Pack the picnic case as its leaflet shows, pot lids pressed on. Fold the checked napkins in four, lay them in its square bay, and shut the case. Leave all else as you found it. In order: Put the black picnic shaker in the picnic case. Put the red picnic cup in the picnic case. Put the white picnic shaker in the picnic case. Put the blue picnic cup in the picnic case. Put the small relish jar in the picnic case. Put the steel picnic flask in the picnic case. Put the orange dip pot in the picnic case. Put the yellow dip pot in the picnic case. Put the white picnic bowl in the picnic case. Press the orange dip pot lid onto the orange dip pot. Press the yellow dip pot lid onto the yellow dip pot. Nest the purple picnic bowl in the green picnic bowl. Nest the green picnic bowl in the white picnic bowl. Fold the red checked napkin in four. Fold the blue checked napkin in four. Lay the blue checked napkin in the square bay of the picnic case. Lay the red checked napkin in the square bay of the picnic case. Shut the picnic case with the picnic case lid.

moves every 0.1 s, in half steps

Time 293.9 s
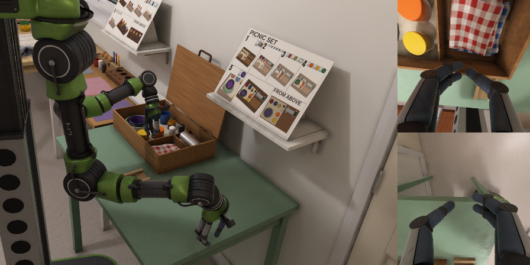C530 R535728483500600501425501433032t500475645i512524647m488524646e438683486 L473724631498600503557504418005t500512645i512490647m488490647e397683591

L495494485493500495500
hold
L498498498
hold
hold
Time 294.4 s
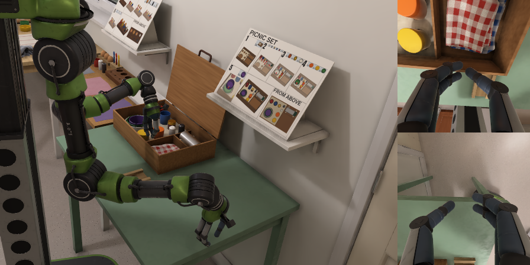C530 R535728483500600501425501433032t500475645i512524647m488524646e438683486 L472723629500600500557500418005t500512645i512490647m488490647e395683590

R498496500 L498496500
R498484500e502486500 L498484500e500486500
R498468500e502468500 L498468500e500468500
R498452500e502454500 L498452500e502454500
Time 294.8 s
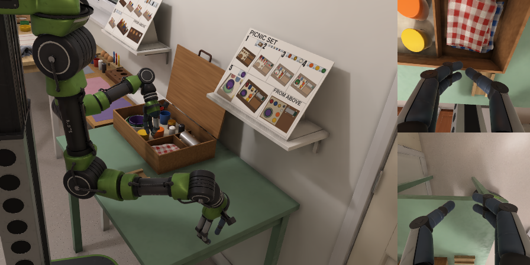C530 R535725483500600501425501433032t500475645i512524647m488524646e438680486 L472720629500600500557500418005t500512645i512490647m488490647e395681590

R498440500e502450500 L498442500e502450502
R498440500e502450500 L498440500e502450502
R498442500e502450500 L498442500e502450502
R498448500e502450500 L498448500e502450500
